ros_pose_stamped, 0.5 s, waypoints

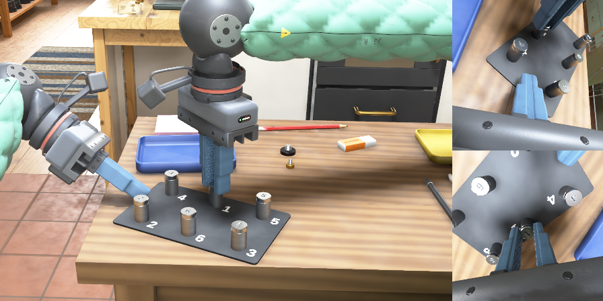R 728 -199 860, 0 0 -100, 99 -12 0, 18. L 803 -128 838, -66 -47 -58, -71 65 28, 0. Camera 234 258 1227, 65 -62 -43, -69 -73 1
right_pose: {position: {x: 0.7280, y: -0.1994, z: 0.8601}, orientation: {x: -0.750, y: -0.662, z: 0.000, w: 0.000}}
right_gripper: {position: 0.0175}
left_pose: {position: {x: 0.8026, y: -0.1280, z: 0.8383}, orientation: {x: 0.416, y: -0.786, z: 0.062, w: 0.452}}
left_gripper: {position: 0.0000}

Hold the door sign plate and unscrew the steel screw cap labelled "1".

right_pose: {position: {x: 0.7282, y: -0.1998, z: 0.8606}, orientation: {x: -0.425, y: -0.905, z: -0.003, w: 0.001}}
right_gripper: {position: 0.0002}
left_pose: {position: {x: 0.8026, y: -0.1284, z: 0.8342}, orientation: {x: 0.418, y: -0.787, z: 0.062, w: 0.449}}
